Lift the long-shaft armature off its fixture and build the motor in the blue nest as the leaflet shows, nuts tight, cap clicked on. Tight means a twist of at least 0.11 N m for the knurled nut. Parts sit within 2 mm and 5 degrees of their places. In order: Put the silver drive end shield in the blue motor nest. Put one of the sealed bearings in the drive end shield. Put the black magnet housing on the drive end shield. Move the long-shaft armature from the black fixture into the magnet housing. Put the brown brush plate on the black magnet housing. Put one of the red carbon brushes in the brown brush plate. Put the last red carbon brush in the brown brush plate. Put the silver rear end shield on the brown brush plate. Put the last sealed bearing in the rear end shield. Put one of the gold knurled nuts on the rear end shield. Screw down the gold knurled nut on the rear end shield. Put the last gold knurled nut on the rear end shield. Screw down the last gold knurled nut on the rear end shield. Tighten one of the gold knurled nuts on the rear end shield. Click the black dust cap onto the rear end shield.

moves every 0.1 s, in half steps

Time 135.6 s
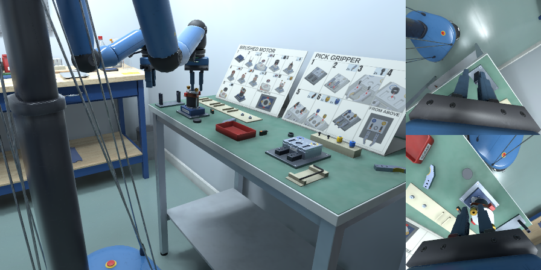C521 R495569557500600500400500491023e473526482 L442573592500600500528500596023e395535531

R500500500500382500500
R500500500500382500500
R500498500500384500500
R500498500500384500500
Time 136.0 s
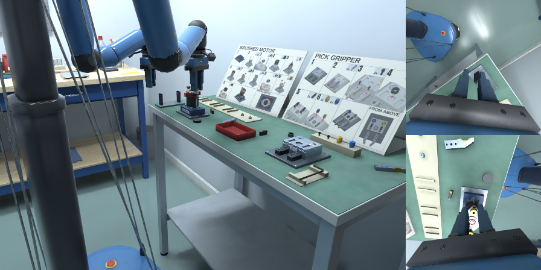C521 R495569557500600500446500416023e473526482 L442573592500600500528500596023e395535531

R500500500500384500500
R500500500500384500500
R500498500501384498500
R499498497501384498500
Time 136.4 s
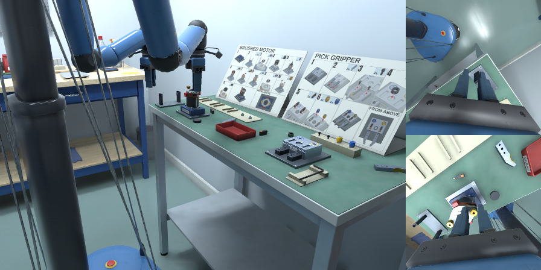C521 R495569557500600500521500402023e473526482 L442573592500600500528500596023e395535531

R499500497500384500500
R500500500500392500487
R500500500500434500500
R500500500500478500500
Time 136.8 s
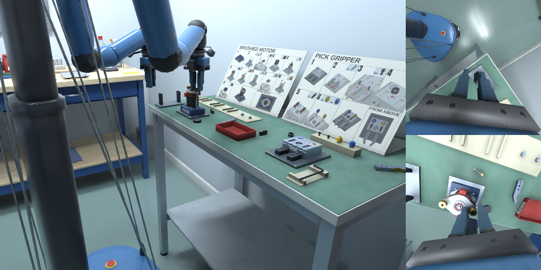C521 R495569557500600500587500450023e473526482 L442573592500600500528500596023e395535531

R500500500500496500500
hold
hold
R500498500500500500494
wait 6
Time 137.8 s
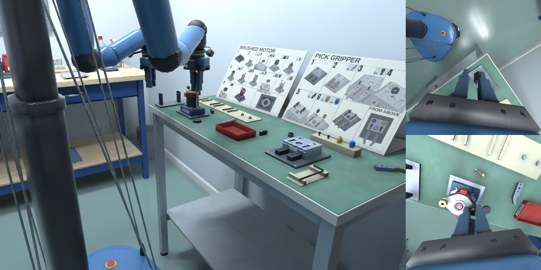C521 R495569557500600500588500452015e473526482 L442573592500600500528500596023e395535531

R500498500500550500500
R500498500500600500500
R500498500500616500500
R500498500500616500500
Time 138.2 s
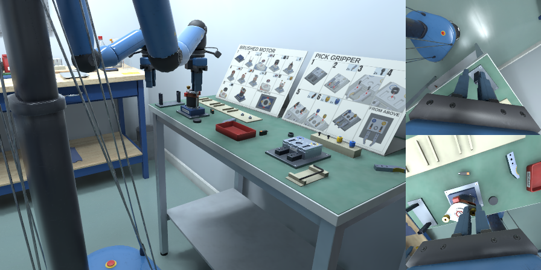C521 R495569557500600500545500411015e473526482 L442573592500600500528500596023e395535531

R500498500500616500500
R500498500500616500500
R500498500500616500500
R500498500500616500500
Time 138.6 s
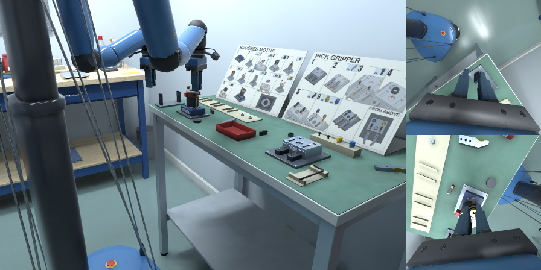C521 R495569557500600500449500414015e473526482 L442573592500600500528500596023e395535531

R500498500500616500500
R500498500500616500500
R500498500501618498500
R500498500501618498500
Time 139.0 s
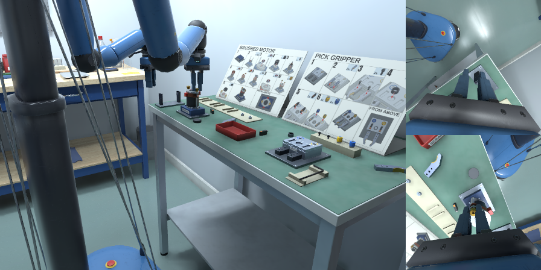C521 R495569557500600500401500487015e473526482 L442573592500600500528500596023e395535531

R498498499500616500500
R500498500500616500500
R500498500500616500500
R500498500500616500500
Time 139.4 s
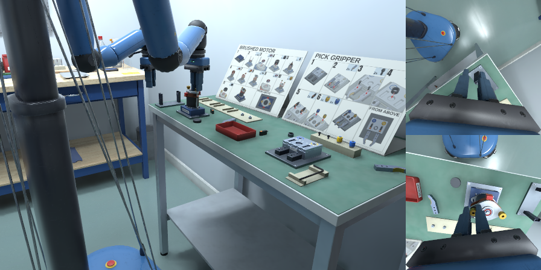C521 R495569557500600500428500569015e473526482 L442573592500600500528500596023e395535531

R500498500500616500500
R500498500501616498500
R500498500501616498500
R500498500500616500500
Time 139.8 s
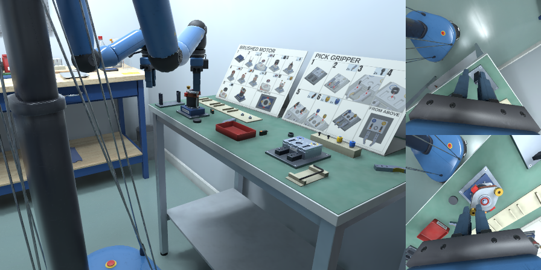C521 R495569557500600500509500600015e473526482 L442573592500600500528500596023e395535531

R500498500500618500500
R500498500500618500500
R498498499500616500500
R499498497501616498500
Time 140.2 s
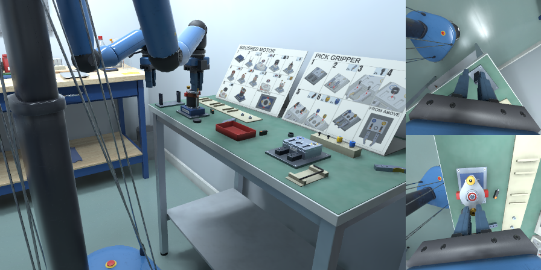C521 R495569557500600500584500554015e473526482 L442573592500600500528500596023e395535531

R501498498501616498500
R500498500500608500514
R500498500500568500508
hold
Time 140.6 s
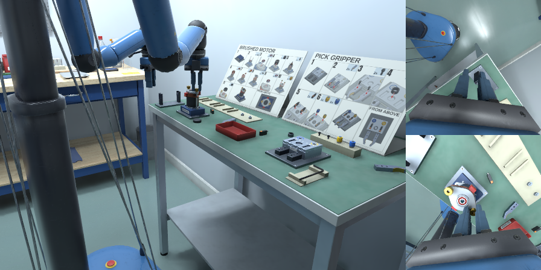C521 R495569557500600500600500494015e473526482 L442573592500600500528500596023e395535531

hold
hold
hold
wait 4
R500502500
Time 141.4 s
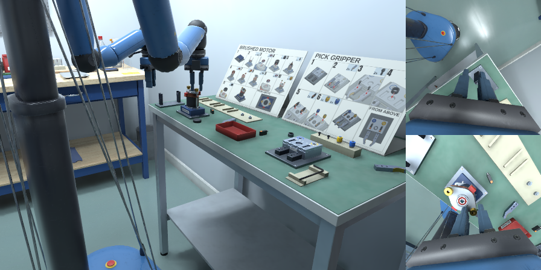C521 R495569557500600500600500494023e473526482 L442573592500600500528500596023e395535531

hold
hold
hold
R499498497500452500500
R499498497500402500500
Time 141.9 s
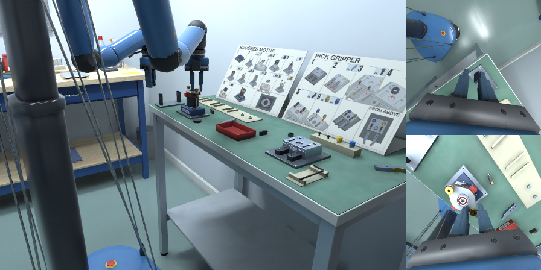C521 R495569557500600500600500510023e473526482 L442573592500600500528500596023e395535531

R500500500500384500500
R500500500500384500500
R500500500500384500500
R500500500500384500500
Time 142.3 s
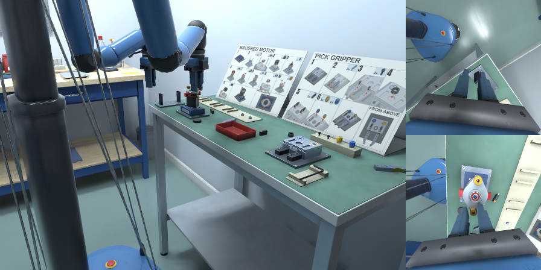C521 R495569557500600500564500577023e473526482 L442573592500600500528500596023e395535531

R500498500500382500500
R500498500500382500500
R500500500500384500500
R500500500500384500500
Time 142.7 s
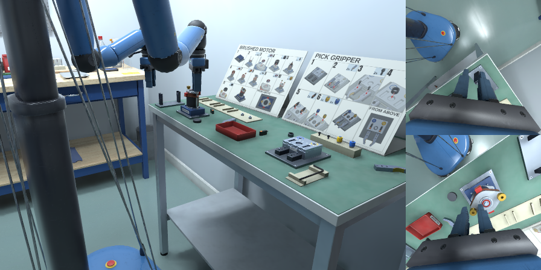C521 R495569557500600500469500595023e473526482 L442573592500600500528500596023e395535531

R498498499500384500500
R498498499498384499500
R500500500498384499500
R500500500500384500500
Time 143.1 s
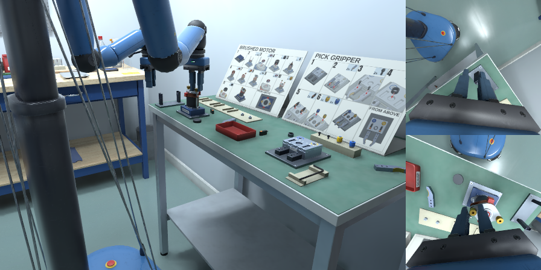C521 R495569557500600500406500535023e473526482 L442573592500600500528500596023e395535531

R500498500500384500500
R501498498500384500500
R500500500500384500500
R500500500500384500500
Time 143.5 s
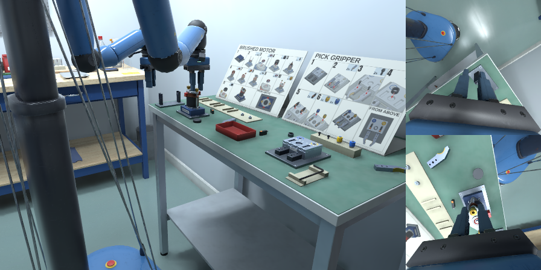C521 R495569557500600500414500448023e473526482 L442573592500600500528500596023e395535531

R500498500500382500500
R500498500500382500500
R500500500500384500500
R500500500500384500500
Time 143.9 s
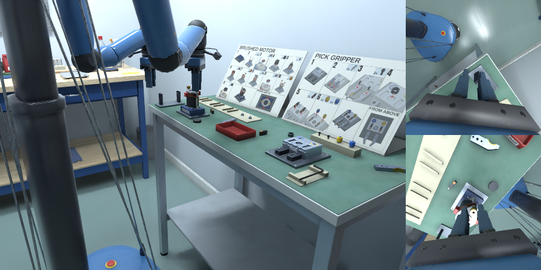C521 R495569557500600500487500401023e473526482 L442573592500600500528500596023e395535531

R500500500500384500500
R501498498500384500500
R501498498500384500500
R500500500500392500487
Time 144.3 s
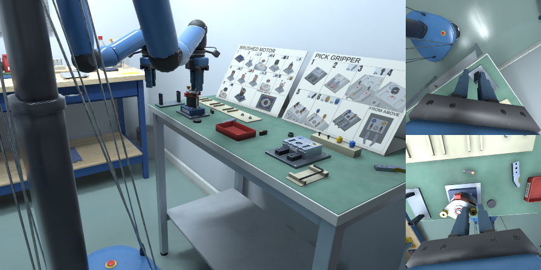C521 R495569557500600500570500428023e473526482 L442573592500600500528500596023e395535531

R498500499500434500500
R498500499500478500500
R500500500
hold
hold
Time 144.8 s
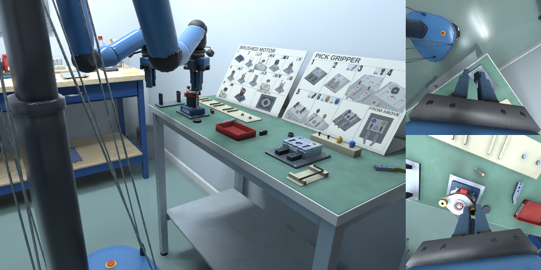C521 R495569557500600499588500452014e473526482 L442573592500600500528500596023e395535531

R500500500502500501495
hold
R500500500500500500500
hold
hold
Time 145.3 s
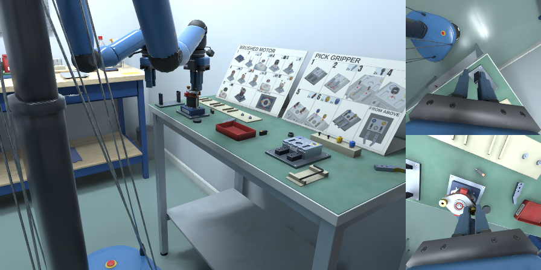C521 R495569557500600500588500452014e473526482 L442573592500600500528500596023e395535531

R500500500500550500500
R500500500500600500500
R500500500500614500500
R500500500500616500500
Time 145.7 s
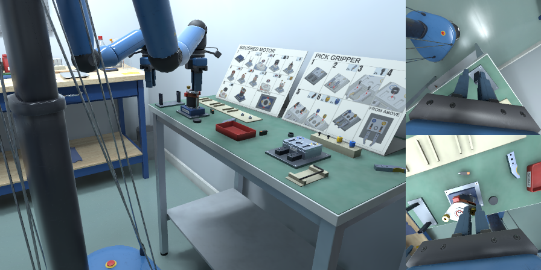C521 R495569557500600500545500411014e473526482 L442573592500600500528500596023e395535531

R500500500500616500500
R500500500500616500500
R500500500500616500500
R500500500500616500500
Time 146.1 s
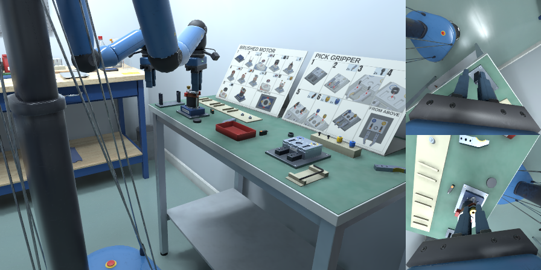C521 R495569557500600500449500414014e473526482 L442573592500600500528500596023e395535531

R500500500500618500500
R500500500500618500500
R500500500500616500500
R500500500500616500500
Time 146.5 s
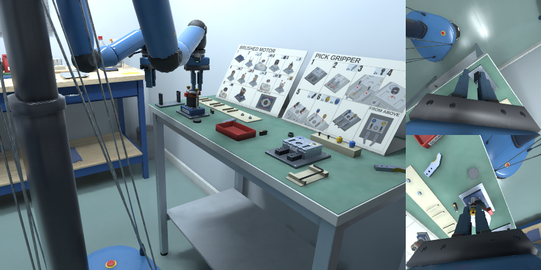C521 R495569557500600500401500487014e473526482 L442573592500600500528500596023e395535531

R500500500500616500500
R500500500500616500500
R500500500500616500500
R500500500500616500500
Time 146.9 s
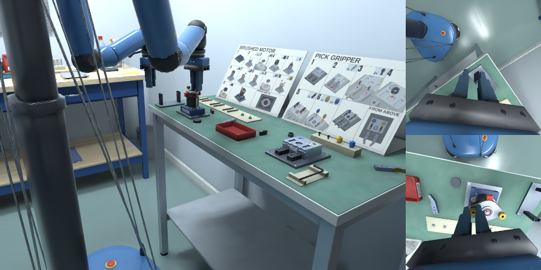C521 R495569557500600500428500569014e473526482 L442573592500600500528500596023e395535531

R500500500500616500500
R500500500500616500500
R500500500500616500500
R500500500500618500500
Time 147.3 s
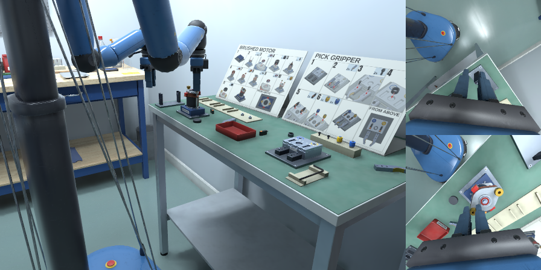C521 R495569557500600500509500600014e473526482 L442573592500600500528500596023e395535531

R500500500500618500500
R500500500500616500500
R500500500500616500500
R500500500500616500500
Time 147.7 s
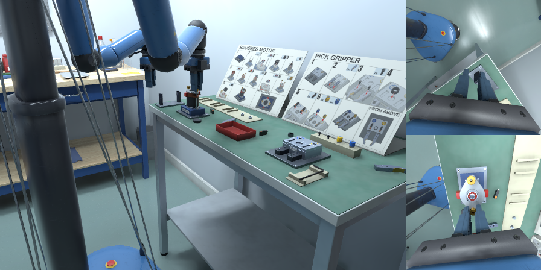C521 R495569557500600500584500555014e473526482 L442573592500600500528500596023e395535531

R500500500500616500500
R500500500500608500515
R500500500500568500509
hold
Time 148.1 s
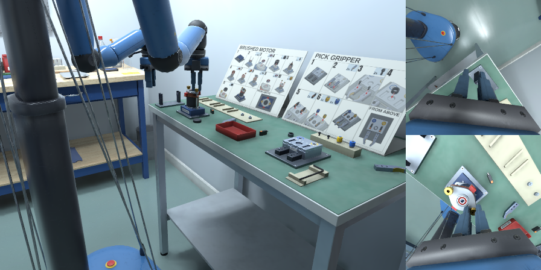C521 R495569557500600500600500494021e473526482 L442573592500600500528500596023e395535531

hold
hold
hold
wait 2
R500500500500450500500
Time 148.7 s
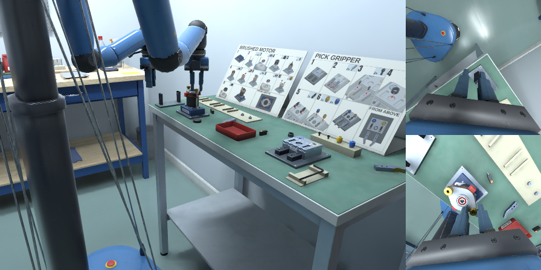C521 R495569557500600500600500500023e473526482 L442573592500600500528500596023e395535531

R500500500500402500500
R500500500500386500500
R498498499500384500500
R498498499500384500500
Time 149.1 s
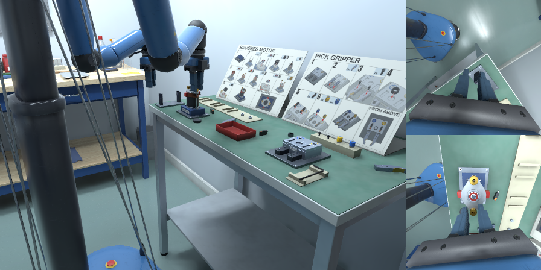C521 R495569557500600500564500577023e473526482 L442573592500600500528500596023e395535531

R500500500500382500500
R500500500500382500500
R500500500500384500500
R500500500500384500500
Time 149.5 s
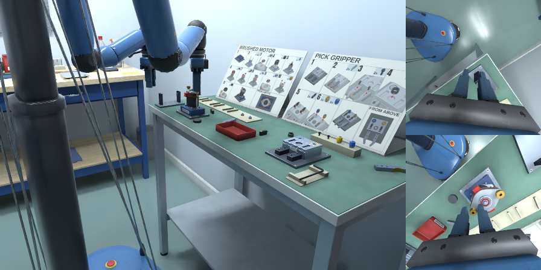C521 R495569557500600500479500598023e473526482 L442573592500600500528500596023e395535531

R500498500500384500500
R501498498500384500500
R501500498500384500500
R500500500500384500500
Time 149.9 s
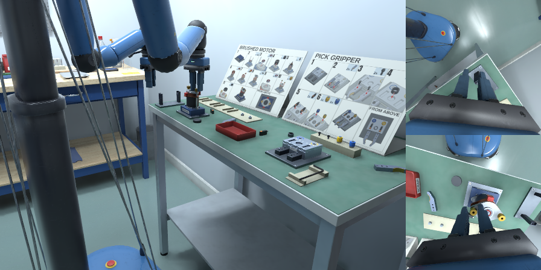C521 R495569557500600500411500545023e473526482 L442573592500600500528500596023e395535531

R500498500500384500500
R500498500500384500500
R500500500500384500500
R500500500498384499500
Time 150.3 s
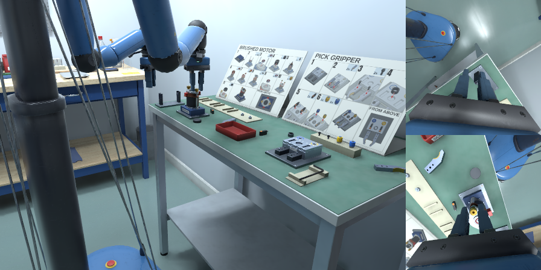C521 R495569557500600500409500458023e473526482 L442573592500600500528500596023e395535531

R500498500500384500500
R498498499500384500500
R498500499500384500500
R500500500500382500500
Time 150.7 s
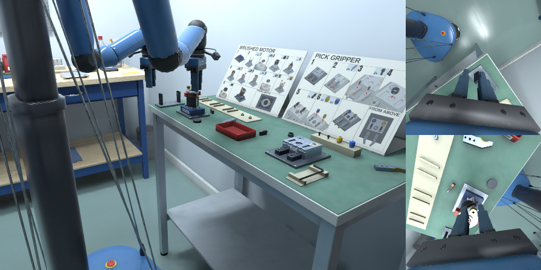C521 R495569557500600500476500403023e473526482 L442573592500600500528500596023e395535531

R500500500500382500500
R500500500500384500500
R500498500500384500500
R500498500500384500500
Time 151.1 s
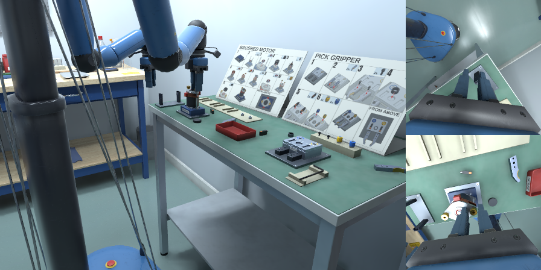C521 R495569557500600500561500421023e473526482 L442573592500600500528500596023e395535531

R500500500502392501487
R500500500502432501500
hold
hold
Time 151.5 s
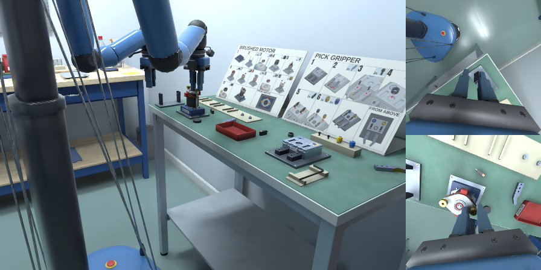C521 R495569557500600500588500452015e473526482 L442573592500600500528500596023e395535531

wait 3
R499500497500500500494
hold
hold
R500500500500550500500
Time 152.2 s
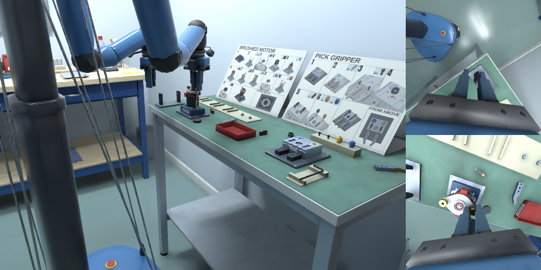C521 R495569557500600500588500452015e473526482 L442573592500600500528500596023e395535531

R500500500500600500500
R500500500500614500500
R500500500500616500500
R500500500500616500500
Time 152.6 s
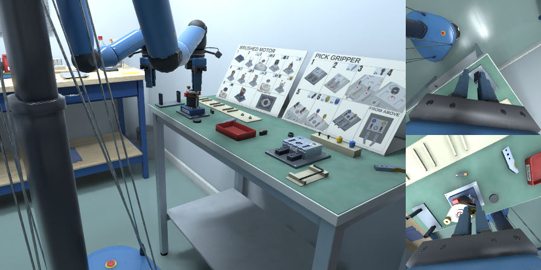C521 R495569557500600500524500403015e473526482 L442573592500600500528500596023e395535531

R500500500500616500500
R500500500500616500500
R499500502500616500500
R499500502500618500500
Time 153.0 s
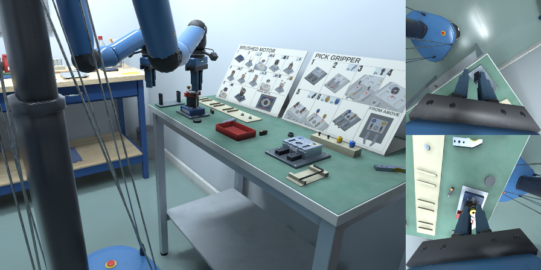C521 R495569557500600500439500421015e473526482 L442573592500600500528500596023e395535531

R499500502500616500500
R499500502500616500500
R499500502500616500500
R499500502500616500500
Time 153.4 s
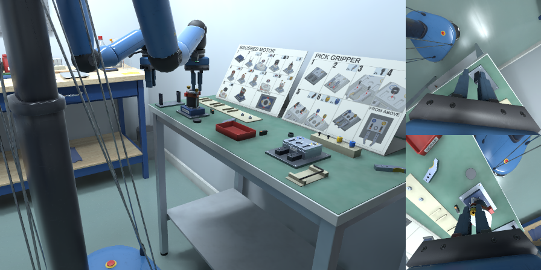C521 R495569557500600500400500498015e473526482 L442573592500600500528500596023e395535531

R499500502502618501500
R500500500502618501500
R501500503500616500500
R501500503500616500500
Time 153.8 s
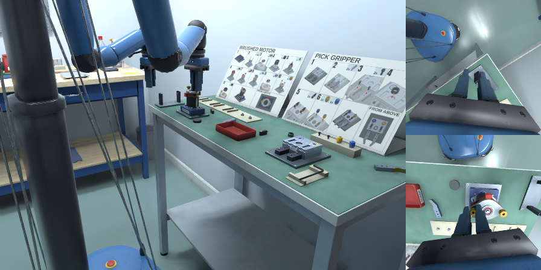C521 R495569557500600500436500577015e473526482 L442573592500600500528500596023e395535531

R500500500500616500500
R500500500500616500500
R500500500500616500500
R500500500500618500500
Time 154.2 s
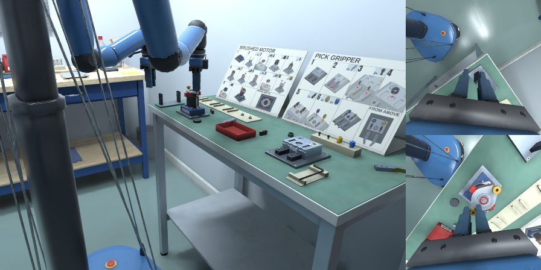C521 R495569557500600500520500598015e473526482 L442573592500600500528500596023e395535531

R500500500501616498500
R500500500501616498500
R500500500500616500500
R500500500500616500500
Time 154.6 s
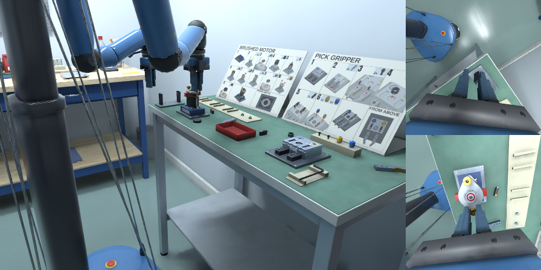C521 R495569557500600500589500545015e473526482 L442573592500600500528500596023e395535531

R500500500500608500514
R500500500500568500508
hold
hold
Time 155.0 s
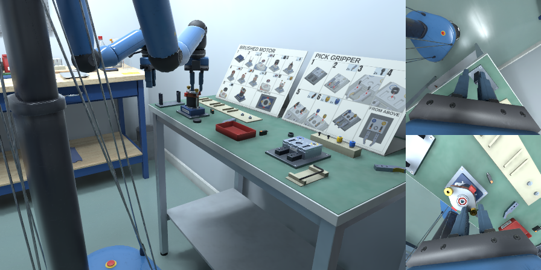C521 R495569557500600500600500494029e473526482 L442573592500600500528500596023e395535531

R498500499500500500500
hold
hold
hold
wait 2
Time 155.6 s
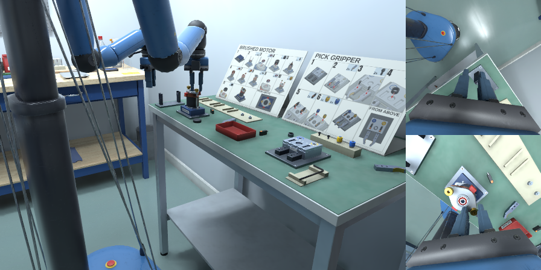C521 R495569557500600500600500494023e473526482 L442573592500600500528500596023e395535531

R501500498500450500500
R501500498500400500500
R500498500500386500500
R500498500500384500500
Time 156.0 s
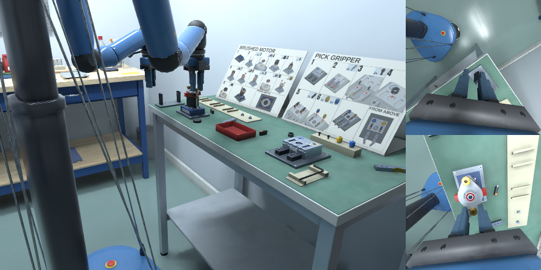C521 R495569557500600500580500561023e473526482 L442573592500600500528500596023e395535531

R500498500500382500500
R500500500500384500500
R500500500500384500500
R500500500500384500500
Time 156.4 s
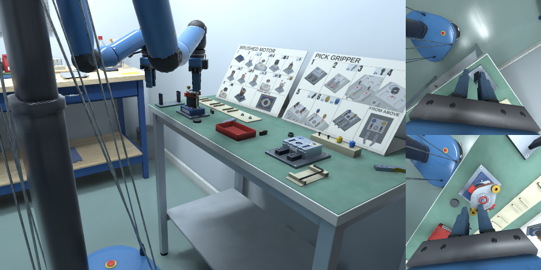C521 R495569557500600500502500600023e473526482 L442573592500600500528500596023e395535531

R500500500500384500500
R500498500500384500500
R500498500500384500500
R500500500500382500500
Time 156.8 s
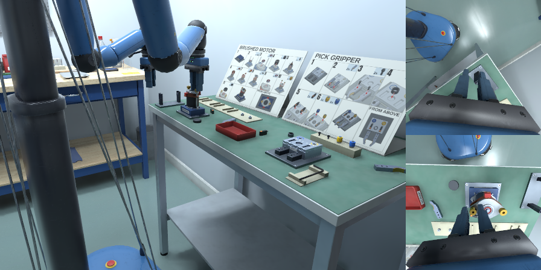C521 R495569557500600500431500572023e473526482 L442573592500600500528500596023e395535531

R500500500500382500500
R501500498498384499500
R501498498498384499500
R498498499500384500500
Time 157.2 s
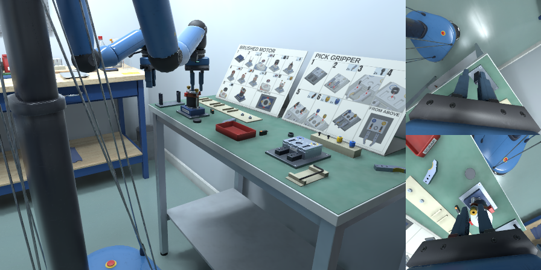C521 R495569557500600500400500490023e473526482 L442573592500600500528500596023e395535531

R498500499500384500500
R500500500500384500500
R500498500500384500500
R500498500500384500500
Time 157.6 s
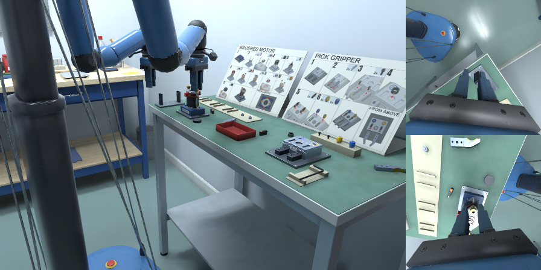C521 R495569557500600500455500411023e473526482 L442573592500600500528500596023e395535531

R500500500500384500500
R500500500500382500500
R500498500500384500500
R500498500500384500500
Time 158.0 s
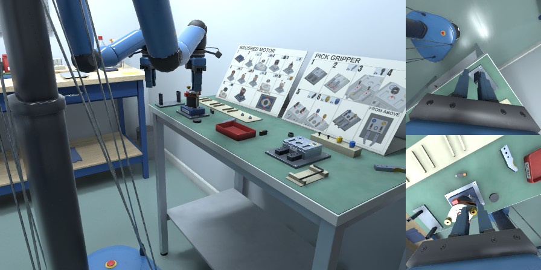C521 R495569557500600500531500405023e473526482 L442573592500600500528500596023e395535531

R500500500500384500500
R500500500500392500485
R500500500500432500500
hold
